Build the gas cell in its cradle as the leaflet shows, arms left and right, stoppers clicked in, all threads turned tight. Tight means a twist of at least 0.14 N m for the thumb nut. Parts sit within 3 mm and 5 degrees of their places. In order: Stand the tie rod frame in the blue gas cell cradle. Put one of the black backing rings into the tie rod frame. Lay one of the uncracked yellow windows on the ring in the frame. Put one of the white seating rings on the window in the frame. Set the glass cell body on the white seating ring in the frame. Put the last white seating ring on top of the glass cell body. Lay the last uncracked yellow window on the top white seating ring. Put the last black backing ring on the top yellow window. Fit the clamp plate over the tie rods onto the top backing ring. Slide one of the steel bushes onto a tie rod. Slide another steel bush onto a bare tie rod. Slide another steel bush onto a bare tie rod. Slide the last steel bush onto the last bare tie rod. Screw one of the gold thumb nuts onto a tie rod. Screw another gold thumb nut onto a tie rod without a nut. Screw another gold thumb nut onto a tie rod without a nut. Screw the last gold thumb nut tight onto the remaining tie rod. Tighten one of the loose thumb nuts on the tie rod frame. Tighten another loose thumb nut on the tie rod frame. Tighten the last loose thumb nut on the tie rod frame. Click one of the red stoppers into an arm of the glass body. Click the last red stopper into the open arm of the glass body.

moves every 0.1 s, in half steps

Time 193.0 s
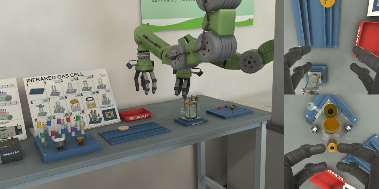C512 R542586616487599503478500402017t518483631i518516631m482516631r482484631e613543573 L498574607500600500455500589074t519545646i518455647m482455646r482545646e538531543

R500498483500374500500
R505498483500374500500
R509498482500376500500
R513498483500376500500
R516498486498376501500
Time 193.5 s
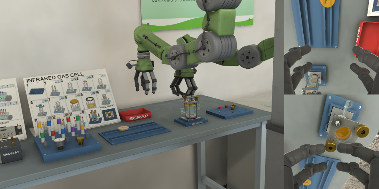C512 R544586612492599490578500437017t518483631i518516630m482516631r482484631e612538575 L498574607500600500455500589074t519545646i518455647m482455646r482545646e538531543

R518498492498374501500
R519498493500374500500
R518498498501376502500
R519500500500376500500
R520500503500376500500t501501500
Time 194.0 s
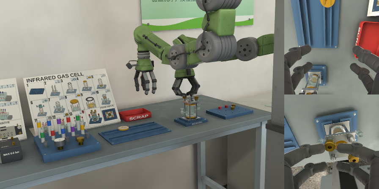C512 R548586611506599488591500542017t518483631i518516630m482516631r482484631e609530576 L498574607500600500455500589074t519545646i518455647m482455646r482545646e538531543

R518498509500374500500
R515498512500374500500
R512498515500376500500
R509498514500384500500
R505498509500426500500
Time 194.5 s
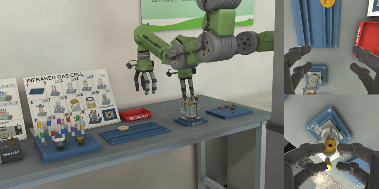C512 R551586615514599499507500600017t519484631i518516630m482516631r482484631e608523575 L498574607500600500455500589074t519545646i518455647m482455646r482545646e538531543

R503498503500470500500t499500500
hold
hold
Rt500503500i500497500m500497500r500503500
R501500497501504502500t500505500i500495500m500495500r500505500
Rt501500500m500495500r500505500
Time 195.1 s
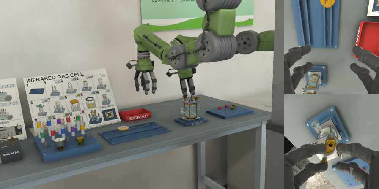C512 R551586615514599500502500600013t518485631i518514631m482514631r482486631e608523574 L498574607500600500455500589074t519545646i518455647m482455646r482545646e538531543

R504500499500506500500t500499499i500499500m500495499r500505499
R504500499500510500500t500499499m500495500r500505500
R502500495500522500500m500495500r500505500
R500498489500558500500i500501500m500495500r500505500
R497498484500598500500t500502500i500497499m500498499r500502499
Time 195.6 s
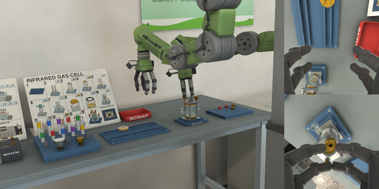C512 R551586614513599497523500597013t518484631i518514631m482507631r482493631e608524575 L498574607500600500455500589074t519545646i518455647m482455646r482545646e538531543

R494500483500620500500t500506498i500492497m500494496r500506496
R491500486500624500500t500509496i500487494m500489493r500511493
R490500491500624500500t500510494i500486492m500488492r500512492
R487500494500622500500t500510494m500489493r500511493
R486500496500624500500
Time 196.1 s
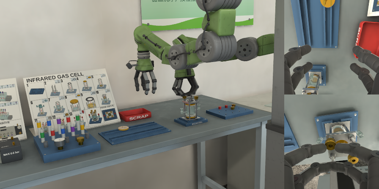C512 R547586611504599487597500525013t518485631i518513631m482505630r482494630e609531576 L498574607500600500455500589074t519545646i518455647m482455646r482545646e538531543

R487500500500624500500
R489500506500624500500
R491502510500624500500
R491502512500624500500
R495502515500624500500
